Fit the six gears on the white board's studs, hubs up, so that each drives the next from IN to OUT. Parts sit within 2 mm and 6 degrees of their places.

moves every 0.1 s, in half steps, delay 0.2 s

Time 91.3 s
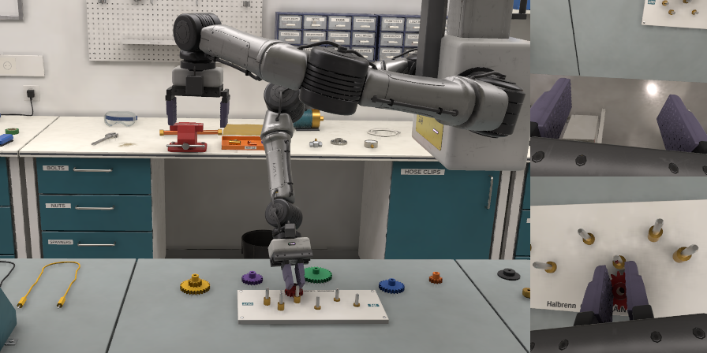C516 R522675615516572432403500477017e514580699 L467573585500600500600500493094e529541534

R538456487500522500500
R555470480500532500500e521560558
R565480478500536500500
R563488479499538498500
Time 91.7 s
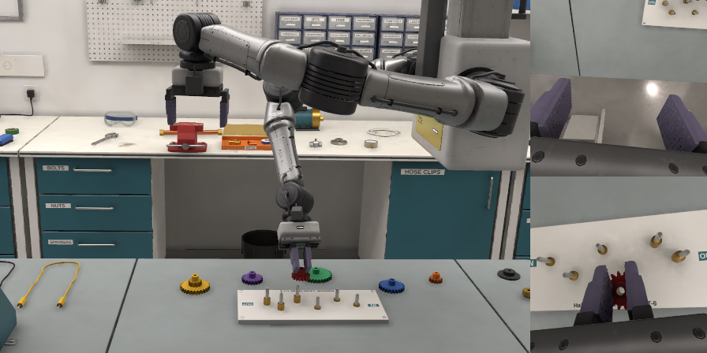C516 R527665614508572431401500489017e513575705 L467573585500600500600500493094e529541534

R560494478498538501500
R560498478498538501500
R563504479500538500500
R563508479500538500500
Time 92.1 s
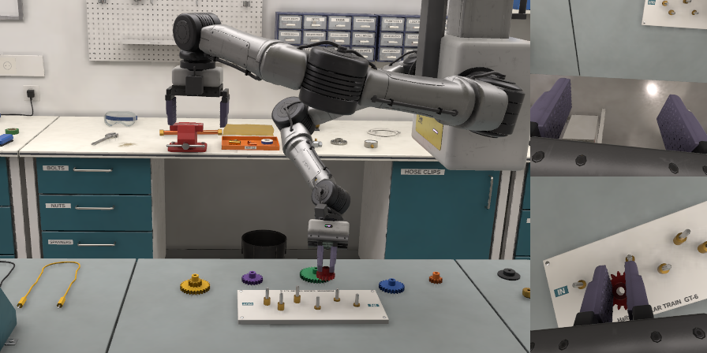C516 R540662609489572431401500516017e521596713 L467573585500600500600500493094e529541534

R559514481500534500500
R553518483500528500500
R532522489500516500500
R513522495
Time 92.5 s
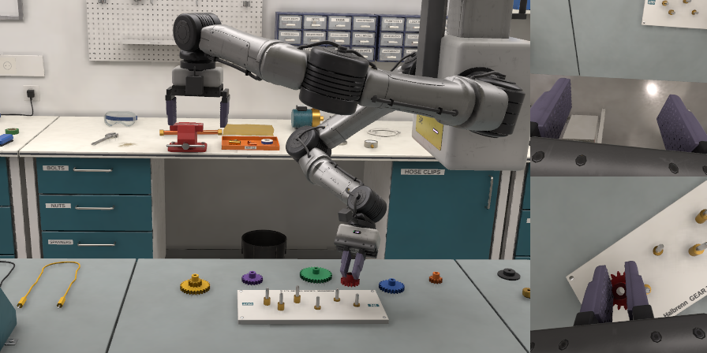C516 R553664605472572437409500541017e532615709 L467573585500600500600500493094e529541534

R500514500
R500506500500500500500
hold
hold
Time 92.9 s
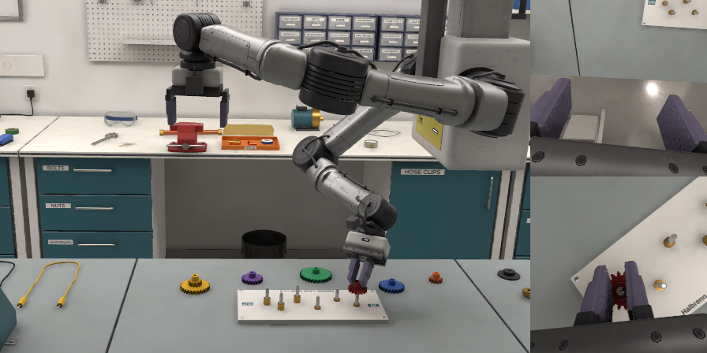C516 R556668604469572438411500545017e537622707 L467573585500600500600500493094e529541534

hold
R501504502
R501508502
R500512500
R500512500501500502500
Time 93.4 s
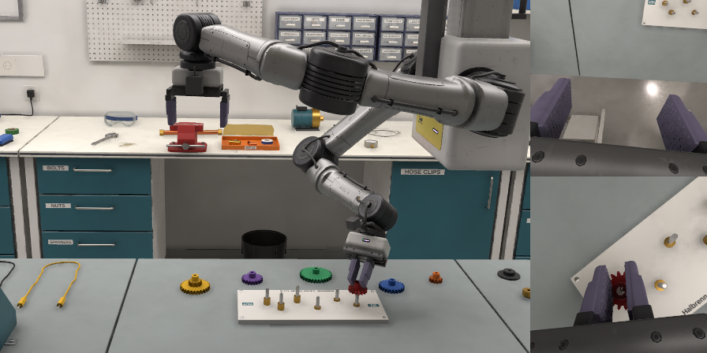C516 R556668604469572438411500545017e537622707 L467573585500600500600500493094e529541534

R500510500
R500510500
R500512500
R500512500
